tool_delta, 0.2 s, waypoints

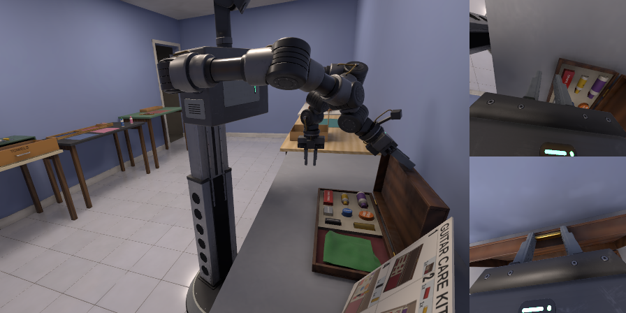R 511 281 696, 72 64 -27, -35 0 -94, 50. L 318 393 1023, 0 100 0, 94 0 -35, 25. Base. Camera 546, -2 32 95, 100 6 0

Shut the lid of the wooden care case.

R472500462500491500494 L500499500500500500500 B500500500
